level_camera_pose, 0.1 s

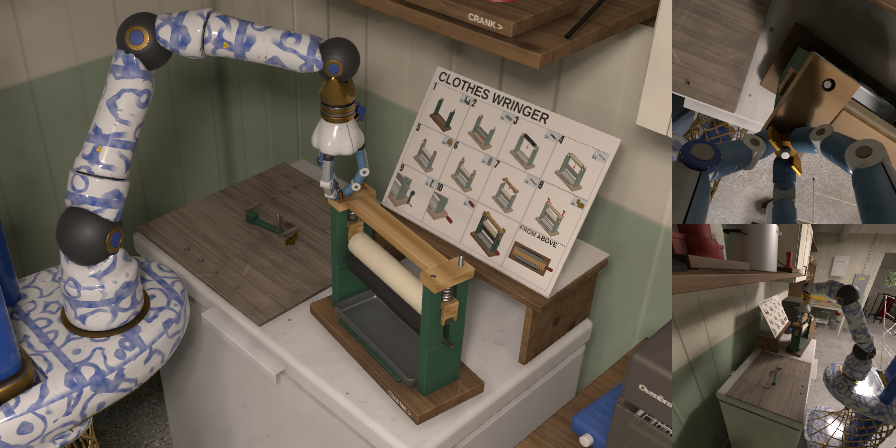R -5 823 1324, -1 100 0, 57 0 -82, 12, tips 0 -14 146, 14 6 146, -11 7 145. Base. Camera 1121, -1 56 83, 100 1 0
R499706581499600500557500418012t500500500i500500500m500500500 B500500500

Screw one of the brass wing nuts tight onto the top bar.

R499705581499600500542500409000t500511495i484493491m513493492
